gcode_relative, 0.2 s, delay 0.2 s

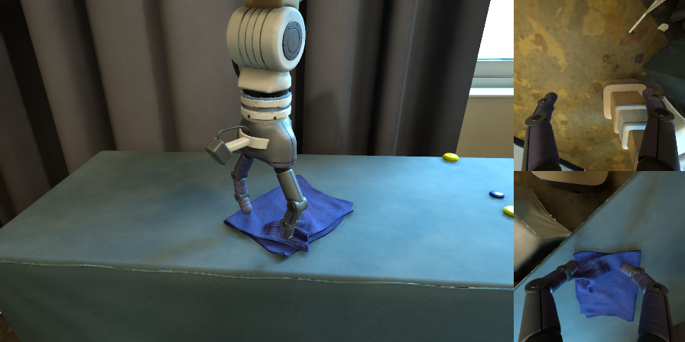R 205 -527 44, 3 0 -100, 100 5 3, 63, tips 0 -40 146, 0 39 147. L 559 279 223, 0 0 -100, 0 -100 0, 126, tips 0 75 146, 0 -74 147. Camera -123 -257 320, 71 -56 -44, -63 -78 -3

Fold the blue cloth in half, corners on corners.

T1 G91 G1 X-0.2 Y-0.4 Z-10.6 A0.1 B-0.3 C0.0 S63.6
